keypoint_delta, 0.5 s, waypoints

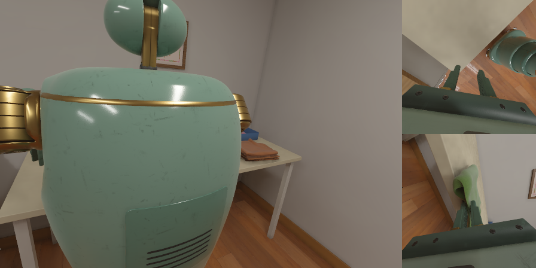R -135 547 841, -46 22 86, -10 -98 19, 10. L -543 379 666, -1 100 1, 87 1 -50, 40. Base. Camera 564, 3 31 95, 99 -11 0

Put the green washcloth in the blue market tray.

R467331556539606434529628455 L500500500
